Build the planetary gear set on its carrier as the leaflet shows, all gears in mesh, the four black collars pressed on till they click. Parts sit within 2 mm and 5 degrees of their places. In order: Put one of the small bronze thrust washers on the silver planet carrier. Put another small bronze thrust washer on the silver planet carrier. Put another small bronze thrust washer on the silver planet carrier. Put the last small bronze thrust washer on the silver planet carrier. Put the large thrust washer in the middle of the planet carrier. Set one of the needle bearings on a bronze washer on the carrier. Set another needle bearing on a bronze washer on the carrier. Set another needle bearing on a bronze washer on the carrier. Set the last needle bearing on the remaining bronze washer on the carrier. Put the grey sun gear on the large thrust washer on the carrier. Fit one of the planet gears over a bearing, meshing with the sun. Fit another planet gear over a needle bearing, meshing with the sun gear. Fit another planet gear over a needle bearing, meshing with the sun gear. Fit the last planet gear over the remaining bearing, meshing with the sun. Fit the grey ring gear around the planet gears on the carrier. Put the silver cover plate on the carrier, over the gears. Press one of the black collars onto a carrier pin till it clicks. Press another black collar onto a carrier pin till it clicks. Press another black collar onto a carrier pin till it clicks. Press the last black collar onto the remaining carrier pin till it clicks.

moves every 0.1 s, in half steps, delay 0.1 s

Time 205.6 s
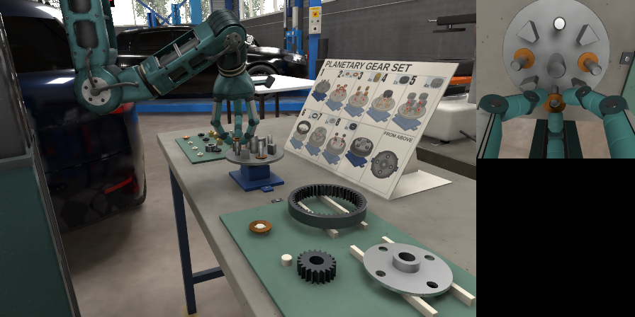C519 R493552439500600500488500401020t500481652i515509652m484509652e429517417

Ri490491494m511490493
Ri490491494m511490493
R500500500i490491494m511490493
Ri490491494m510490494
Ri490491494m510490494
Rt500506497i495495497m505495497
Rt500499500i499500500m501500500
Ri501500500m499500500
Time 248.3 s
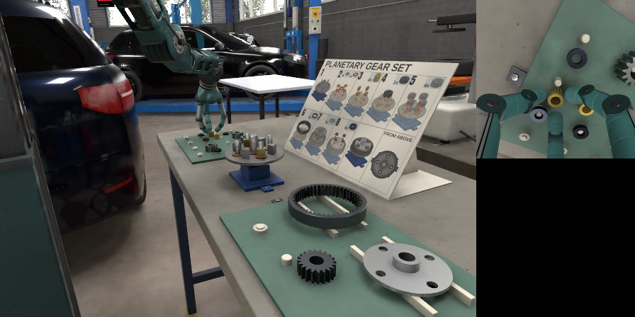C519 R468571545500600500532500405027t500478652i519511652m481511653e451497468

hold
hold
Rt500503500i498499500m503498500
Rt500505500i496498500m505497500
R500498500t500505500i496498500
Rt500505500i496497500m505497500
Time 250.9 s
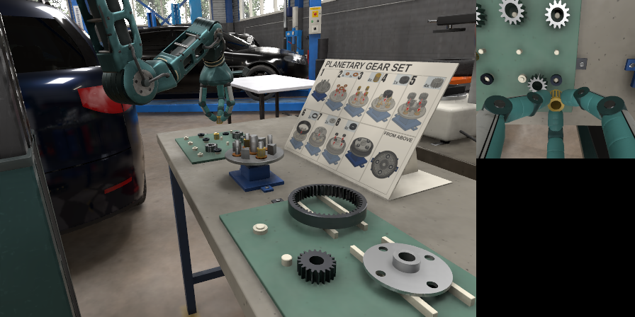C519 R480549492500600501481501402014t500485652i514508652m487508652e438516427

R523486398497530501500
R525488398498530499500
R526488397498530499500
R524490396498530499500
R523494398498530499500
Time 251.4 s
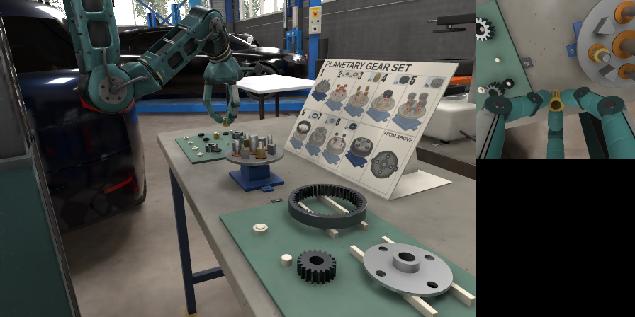C519 R487545465500600501454501411014t500485652i514508652m487508652e429517416

R524498402498526499500
R520504412498518499500
R516510435498510499500
R510512463
R506508483
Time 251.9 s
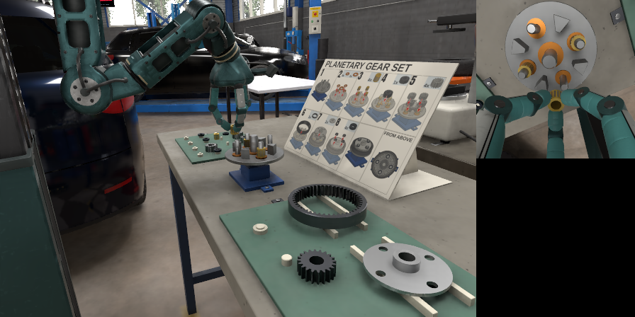C519 R492544442500600501437501422014t500485652i514508652m487508652e423516416

hold
hold
hold
R500504500
R501506503
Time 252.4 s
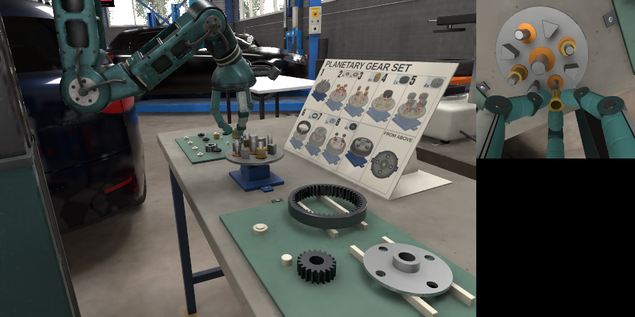C519 R493546439500600500437500422014t500485652i514508652m487508652e423516416

R499512502
R500516500
R500520500
R500520500
R500518500
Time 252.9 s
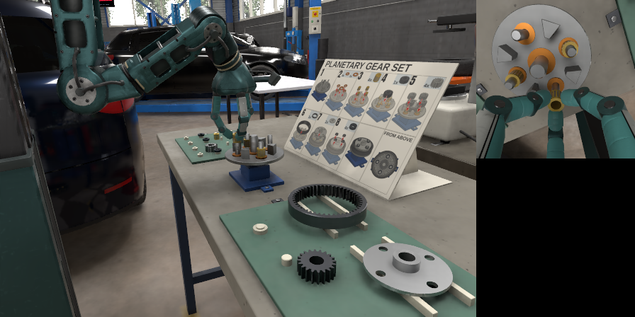C519 R493549440500600500437500422014t500485652i514508652m487508652e421516416

R500518500
R500516500
R500512500
R500506500
R500502500
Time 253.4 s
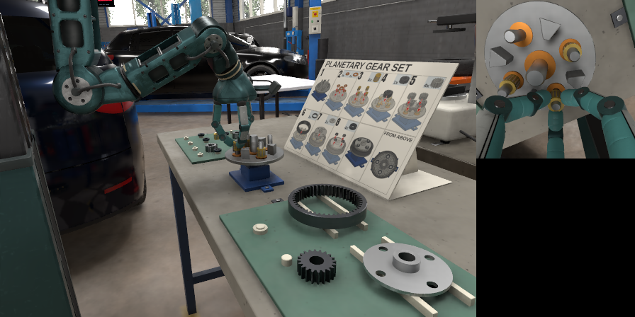C519 R493553440500600500437500422014t500485652i514508652m487508652e420516415

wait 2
R500500500t500506497i492496496m508495496
Rt500499500i499500500m501500500
Ri501500500m499500500
Rt500499500i501501500m499501500
Rt500498499i502501499m498501499
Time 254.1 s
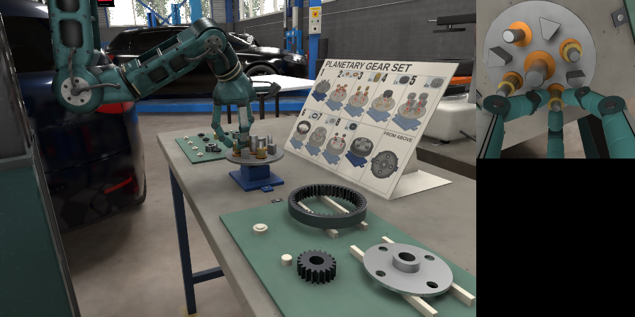C519 R493554440500600500437500422018t500483652i515509652m485509653e419516415

Rt500497500
Rt500497500i502501500m498501500
Rm497501500
R499490502t500498501i502501501
R499474504
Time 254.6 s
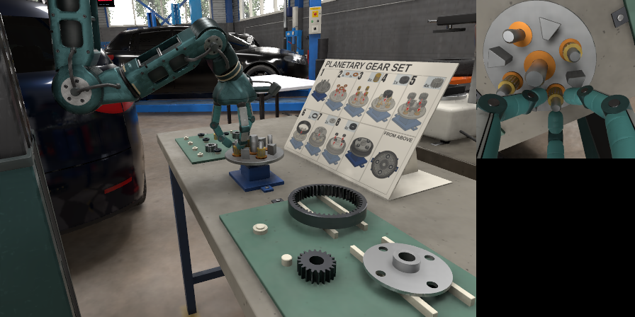C519 R493554440500600500437500422024t500480652i517510652m482510652e419516415

R496458522500494500500
R492444550500484500500t500499500i501501500m499500501
R486444576499474502500
R482456587499466502500
R482470594500462500500
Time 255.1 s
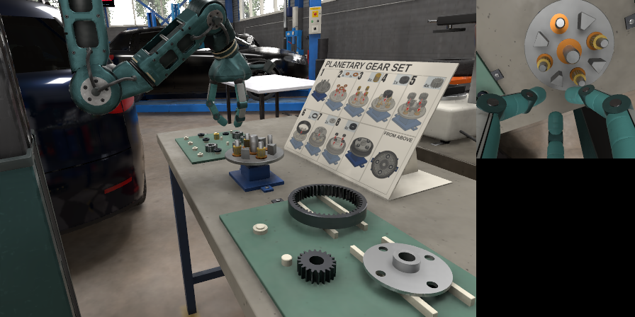C519 R490541452501600500449500414027t500478652i519511652m481511653e426517416

R481480595502462501500
R481486597501464503500
R481490597501462503500
R481494597502462501500
R482498600502462501500
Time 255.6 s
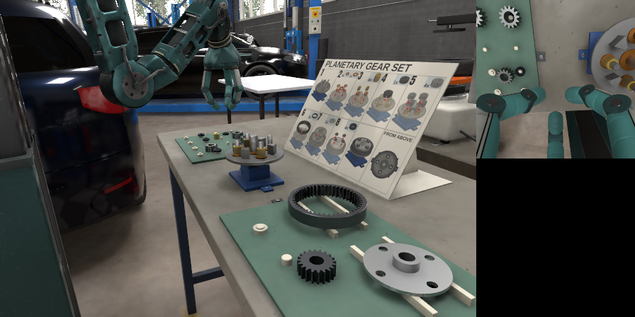C519 R485537477500600499481499402027t500478652i519511652m481511653e439516424

R482504598502462501500
R481508597502462501500
R481510597502464501500
R481514595502464501500
R481520595502462501500
